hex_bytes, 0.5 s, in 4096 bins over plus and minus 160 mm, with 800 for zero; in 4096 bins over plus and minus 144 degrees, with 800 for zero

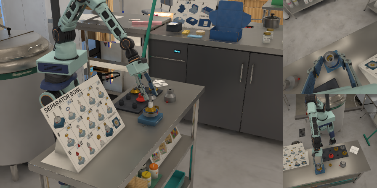R 41 713 1574, 41 84 -35, -64 -1 -77, 58. Base. Camera 864, 0 41 91, 100 0 0

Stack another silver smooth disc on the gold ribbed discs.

673807A628027FF800A34800800800
